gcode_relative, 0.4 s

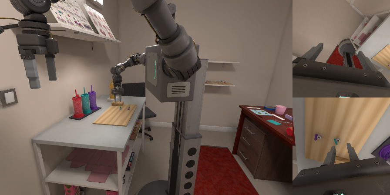R 313 -541 950, -1 0 -100, 97 22 -1, 36. L 547 319 1300, 0 0 -100, 0 -100 0, 110. Base. Camera 350 805 1380, -22 -93 -28, -98 22 2

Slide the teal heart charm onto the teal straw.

T1 G91 G1 X-12.4 Y-3.8 Z-28.2 A-0.1 B0.0 C1.5 S35.8
